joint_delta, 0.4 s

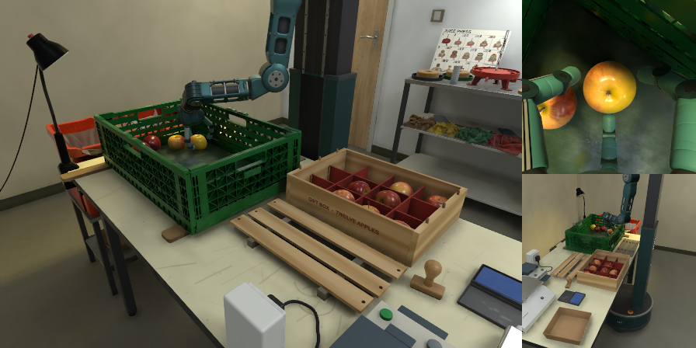R joints 33 0 87 -52 -71 -122, 270 -277 68, -27 -21 -94, -8 98 -19, 75, tips 0 -46 152, 40 23 153, -40 23 152. Torso joints 765. Base. Camera 893 797 532, -59 -67 -45, -75 67 0

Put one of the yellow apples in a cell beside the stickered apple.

R500498497498504504491t500505500i495497500m504498500 B500500500
